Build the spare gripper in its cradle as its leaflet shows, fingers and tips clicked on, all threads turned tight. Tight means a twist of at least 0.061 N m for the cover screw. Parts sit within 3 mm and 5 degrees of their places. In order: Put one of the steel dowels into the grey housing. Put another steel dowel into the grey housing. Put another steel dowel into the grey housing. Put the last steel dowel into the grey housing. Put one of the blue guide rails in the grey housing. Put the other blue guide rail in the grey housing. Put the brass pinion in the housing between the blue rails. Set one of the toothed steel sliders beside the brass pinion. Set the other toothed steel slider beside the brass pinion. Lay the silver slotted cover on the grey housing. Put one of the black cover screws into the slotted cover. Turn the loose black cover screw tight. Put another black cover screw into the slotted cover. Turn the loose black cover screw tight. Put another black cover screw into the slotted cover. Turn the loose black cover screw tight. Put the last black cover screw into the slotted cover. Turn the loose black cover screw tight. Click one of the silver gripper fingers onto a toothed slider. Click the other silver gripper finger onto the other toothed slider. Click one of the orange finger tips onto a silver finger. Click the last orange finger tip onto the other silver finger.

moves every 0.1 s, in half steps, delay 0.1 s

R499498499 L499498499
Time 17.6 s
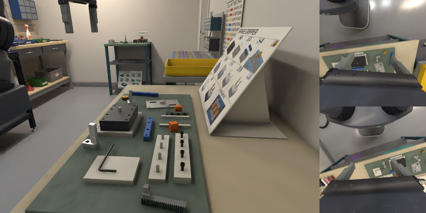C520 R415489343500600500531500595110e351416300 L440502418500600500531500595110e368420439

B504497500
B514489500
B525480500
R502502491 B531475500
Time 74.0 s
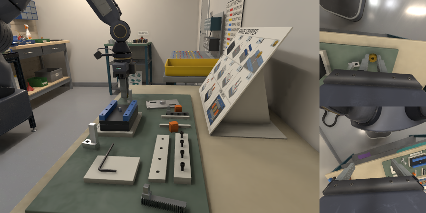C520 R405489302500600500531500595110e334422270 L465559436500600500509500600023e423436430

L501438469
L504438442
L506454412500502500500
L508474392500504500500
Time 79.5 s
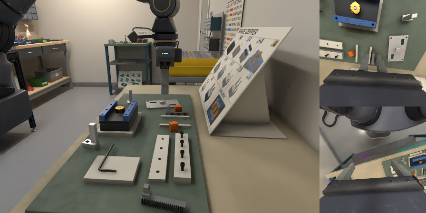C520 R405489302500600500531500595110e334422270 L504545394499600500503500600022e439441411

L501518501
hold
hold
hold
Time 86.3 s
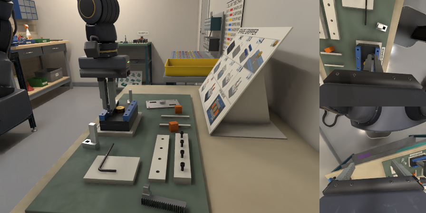C520 R405489302500600500531500595110e335421270 L466547373500600499400500509007e423426393

L499502501
hold
hold
hold
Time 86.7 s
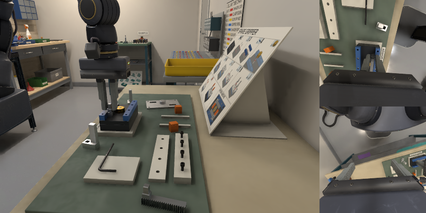C520 R405489302500600500531500595110e334421270 L466548373500600500400500509015e423427393

hold
L500486500
L499468499
L499436499
L502420491500508500507
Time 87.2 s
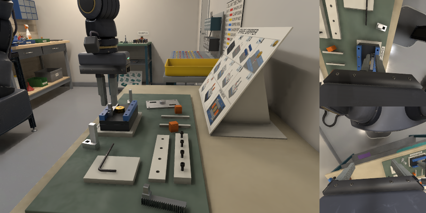C520 R405489302500600500531500595110e334421270 L466542373500600500400500509015e419424395

L519432455500538500500
L536462414500570500500
L547484387501588501500
L548494382500594500500
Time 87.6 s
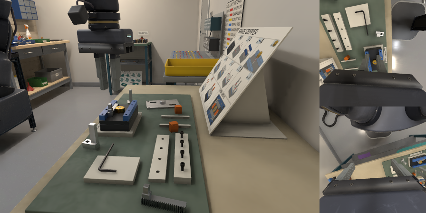C520 R405489302500600500531500595110e335421270 L472532358500600500412500548022e421425392

L547500384500594500500
L547500387499592499500e559550451
L547500387499592499500
L548502385499594499500
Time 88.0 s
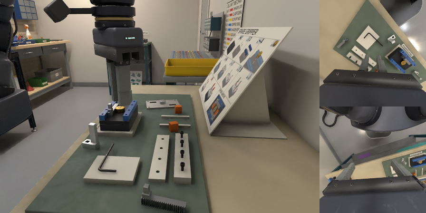C520 R405489302500600500531500595110e334421270 L483532334500600500461500592022e433435381

L547514390500592500500
L543532397500586500500
L532558422499564499500
L520572451499540499500
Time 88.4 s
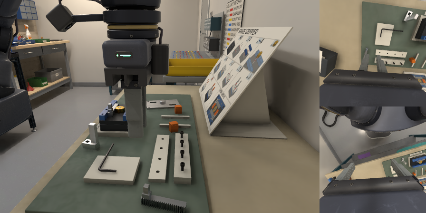C520 R405489302500600500531500595110e334421270 L491537315499600501514499599022e441447370

L510564477499520499500
L504542493499508499500
L500520500
hold
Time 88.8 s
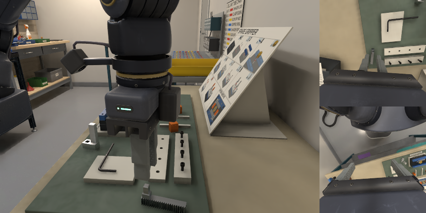C520 R405489302500600500531500595110e334422270 L493548310500600500527500596022e446457364

hold
hold
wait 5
L499506501
L499516501
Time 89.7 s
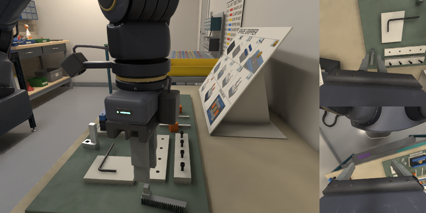C520 R405489302500600500531500595110e334421270 L493549310500600500527500596022e446457364

L497530503
L497536503
L499532501
L499524501
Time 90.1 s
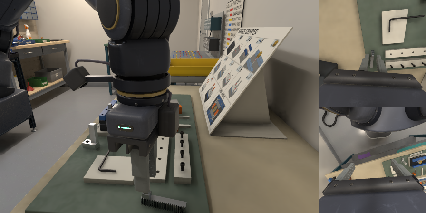C520 R405489302500600500531500595110e334421270 L493555310500600500527500596022e447460362

L499512501
hold
hold
L499498501500500500478
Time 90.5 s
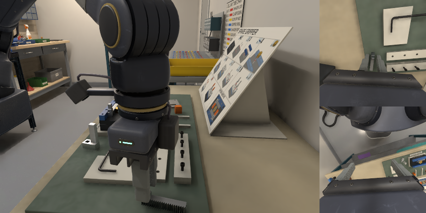C520 R405489302500600500531500595110e334421270 L493557310500600500527500596022e448461362

hold
hold
hold
hold
hold
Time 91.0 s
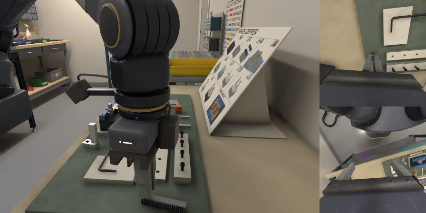C520 R405489302500600500531500595110e334421270 L493557310500600500527500596007e448461362

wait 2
L499486501
L498470506499502499500
L494444519499510499500
L491428537500520500500
L484434569500534500500
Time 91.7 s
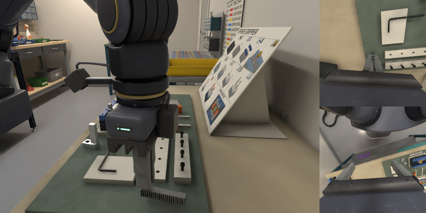C520 R405489302500600500531500595110e334421270 L492550312501600500531500595007e446454367

L479452599500548500500
L475474619500558500500
L473488621501562501500
L473498621501562501500
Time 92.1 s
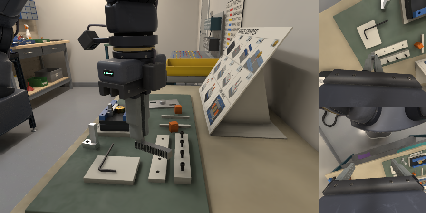C520 R405489302500600500531500595110e334421270 L489542329501600499558500582007e443445381

L472498619501560501500e482474596
L472498622500560500500
L472498619500560500500
L473500618500560500500
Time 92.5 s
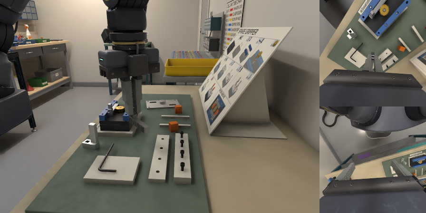C520 R405489302500600500531500595110e334421270 L483542357500600500589500545007e437437405

L473498618503562500500
L477498608501556499500
L477498598500550500500
L483498568500536500500
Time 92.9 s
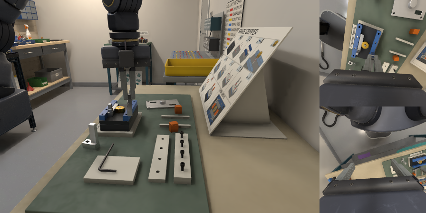C520 R405489302500600500531500595110e334421270 L478542380501600500600499506007e428434419

L488498543501524501500
L494498519
L496498507
hold
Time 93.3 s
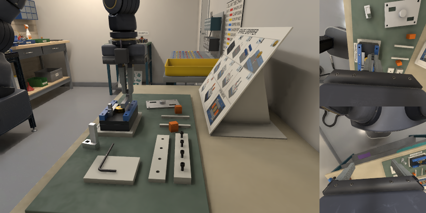C520 R405489302500600500531500595110e334421270 L476542388500600500600500491007e426433422

hold
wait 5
L499502499
L499506499
L499510499
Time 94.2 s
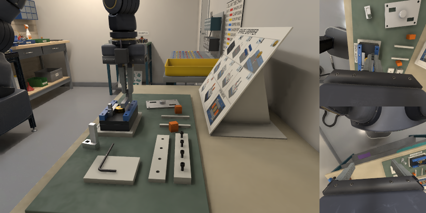C520 R405489302500600500531500595110e334421270 L476542388500600500600500491007e426433422

L499508499
L500506500
L500506500
L499508501
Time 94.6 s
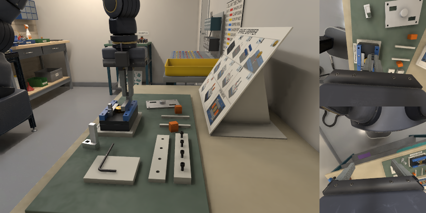C520 R405489302500600500531500595110e334421270 L476544388500600500600500491007e427434422

L497510500
L497514500
L497514500
hold
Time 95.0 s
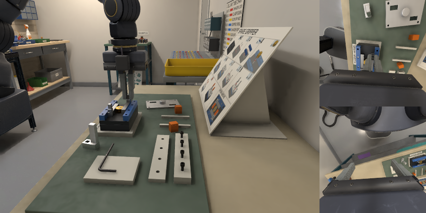C520 R405489302500600500531500595110e334421270 L476547388500600500600500491007e429435422

L499500499
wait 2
L497502500499500499510
L497502500499500499508
hold
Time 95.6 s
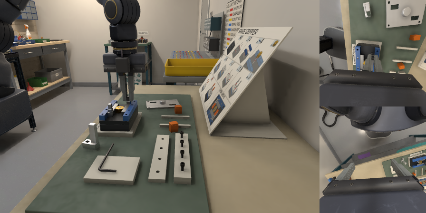C520 R405489302500600500531500595110e334421270 L476547388500600500600500491007e429436422

hold
hold
hold
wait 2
L499484499
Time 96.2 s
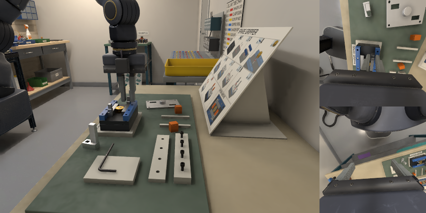C520 R405489302500600500531500595110e334421270 L476548388500600500600500491015e429436422

L500468500
L502440504
L509424514500498500521
L532438545500490500500
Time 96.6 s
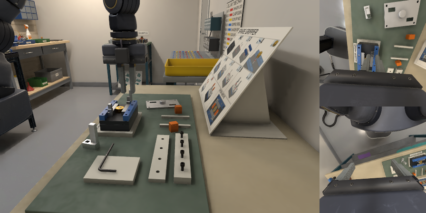C520 R405489302500600500531500595110e334421270 L477538389501600500600499492015e423432423

L560466577500482500500
L574492595501478501500
L575504596501476501500
L571524595500478500500
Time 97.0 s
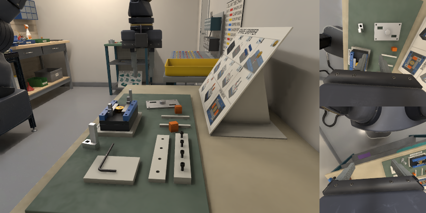C520 R405489302500600500531500595110e334421270 L489533404500600500600500504036e424433425

L560548583500480500500
L543572560501486499500
L528584535501492499500
L511568515
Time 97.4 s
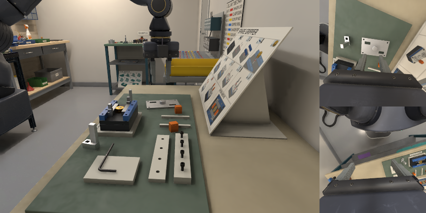C520 R405489302500600500531500595110e334421270 L501547419499600500599501516036e436446429

L502542504
L499518499
hold
hold
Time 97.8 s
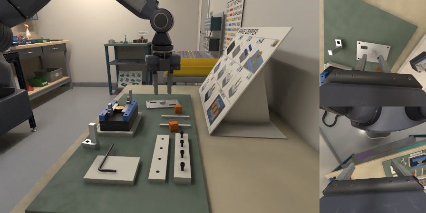C520 R405489302500600500531500595110e334421270 L501553420500600500599500517036e438448430

hold
L497498500
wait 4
L499506499
L499514499500498500500
L499526499
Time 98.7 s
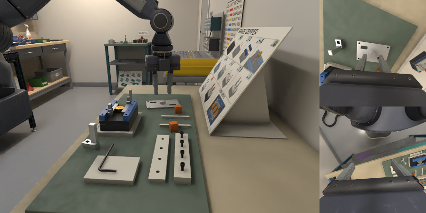C520 R405489302500600500531500595110e334421270 L501554420500600500599500517036e439449430

L499532499
L497530497
L497522500e506514508
hold
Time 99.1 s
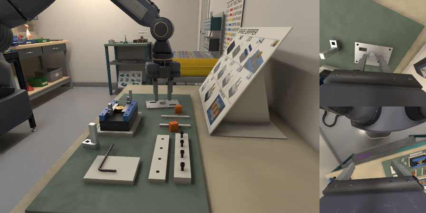C520 R405489302500600500531500595110e334421270 L501559420500600500598500517036e441452430

L499502499
hold
L499498499500500500464
hold
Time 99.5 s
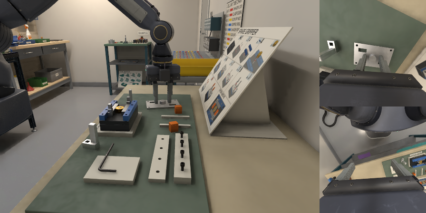C520 R405489302500600500531500595110e334421270 L501561420500600500598500517036e441453431

hold
hold
hold
hold
hold
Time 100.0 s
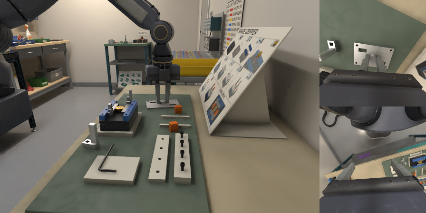C520 R405489302500600500531500595110e334421270 L501561420499600500598501517021e441453431

hold
L497486500
L497468497
L492440491500492500500
L483418480500482500500
L468414458500460500500
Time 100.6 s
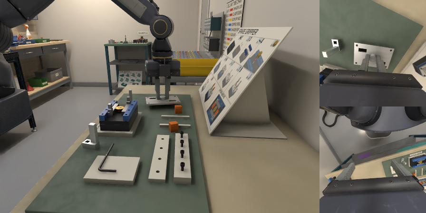C520 R405489302500600500531500595110e334421270 L500553419500600500598500521021e437446429

L449426436500438500500
L434452417500418500500
L425476407500406500500
L423494403499402501500
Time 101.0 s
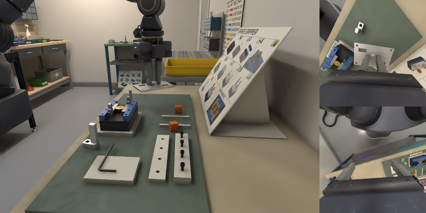C520 R405489302500600500531500595110e334421270 L492541408500600500583500556021e430437424

L426496405499404501500
L431498412499412501500
L440498426500424500500
L456498447500444500500
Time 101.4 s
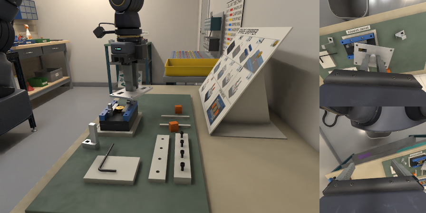C520 R405489302500600500531500595110e334421270 L475540386500600500524500597021e423429412

L474498469500466500500
L486498485499484501500
hold
hold
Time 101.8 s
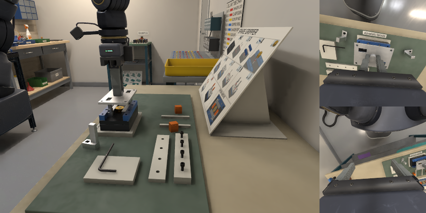C520 R405489302500600500531500595110e334421270 L471540380500600500502500600021e422428410

hold
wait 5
L499504501
L499510501
L497516500
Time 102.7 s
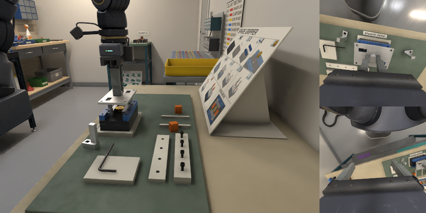C520 R405489302500600500531500595110e334421270 L471541380500600500502500600021e423428410

L497516500
L497518500
L497518500
L499516499
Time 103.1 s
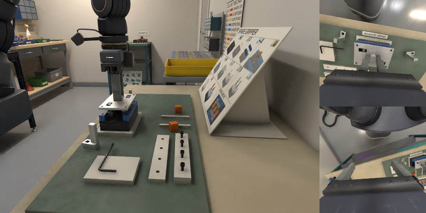C520 R405489302500600500531500595110e334421270 L471544380499600500502500600021e425429409

L499514501
L499510501
hold
hold
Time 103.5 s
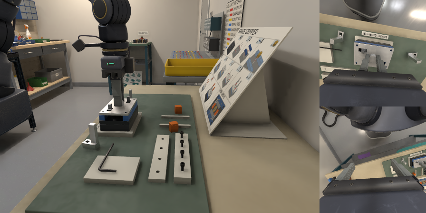C520 R405489302500600500531500595110e334421270 L471548380499600500502500600021e427430409

L499502499500500500510
L499502499500500500508
hold
L497500500
hold
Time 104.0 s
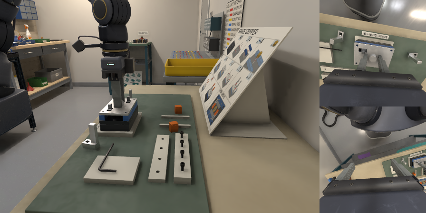C520 R405489302500600500531500595110e335421270 L471548380499600500502500600029e427430408

hold
hold
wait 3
L500484500
L501468499
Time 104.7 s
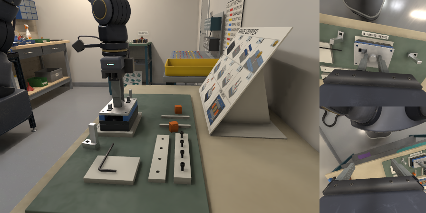C520 R405489302500600500531500595110e334421270 L471548380499600500502500600029e427430409

L508442494499492499500
L520428486500478500491
L556440464500450500500
L587472444500424500500
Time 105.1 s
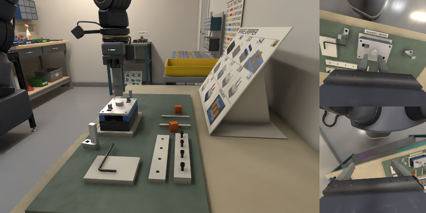C520 R405489302500600500531500595110e334421270 L473538379500600499496501600029e422427410

L605494433500410500500e570540434
L609500431501406499500e571550426
L608510433501406499500
L600526439501412499500
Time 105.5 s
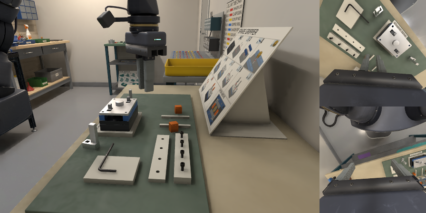C520 R405489302500600500531500595110e334421270 L493534367499600500441500580020e434434397

L581552451500430497500
L555572466500452497500
L527566484499474499500
L510546495
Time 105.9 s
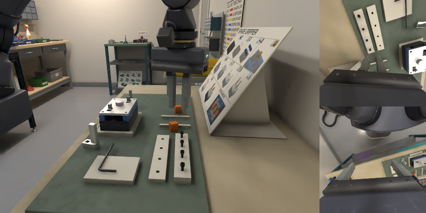C520 R405489302500600500531500595110e334422270 L510544356500600501409499542020e446448383

L501522501500498497500
hold
hold
hold
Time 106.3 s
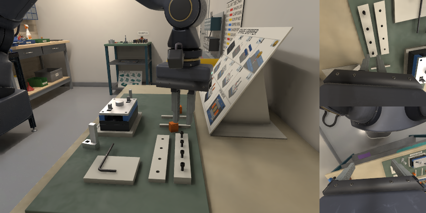C520 R405489302500600500531500595110e334422270 L511550355500600501407500538020e448452381

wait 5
L497512500
L496526502
L496536502
L497532500
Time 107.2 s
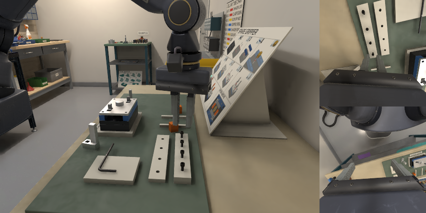C520 R405489302500600500531500595110e334422270 L511553355500600501407500538020e449453381

L497520500
L499506501
hold
L500498500500500500480
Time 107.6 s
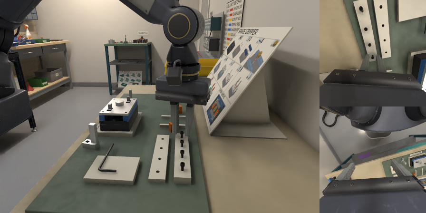C520 R405489302500600500531500595110e334422270 L511557355500600500407500538020e450455380

hold
hold
hold
hold
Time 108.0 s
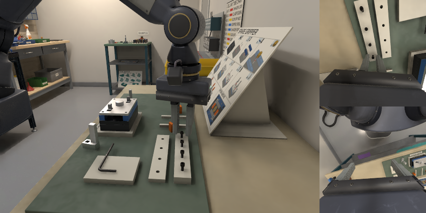C520 R405489302500600500531500595110e334422270 L511557355500600501407500538009e450455380

hold
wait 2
L497488500
L497474500
L497458500
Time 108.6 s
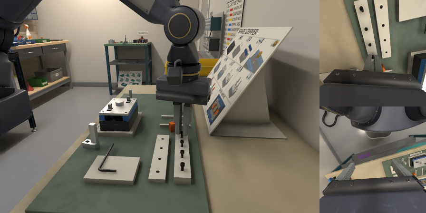C520 R405489302500600500531500595110e334422270 L511557355500600501407500538007e450455380

L496448502500498500500
L483442507500486500500
L467440513500470500500
L439454523500442500500
